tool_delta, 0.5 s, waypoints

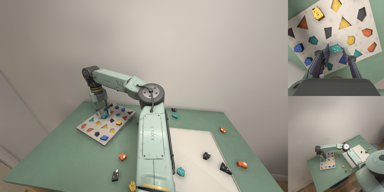R -248 438 493, 9 99 -13, -83 0 -56, 41. Base. Camera 491, 0 54 84, 100 0 0

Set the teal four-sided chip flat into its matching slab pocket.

R497502506499499501494 B500500500
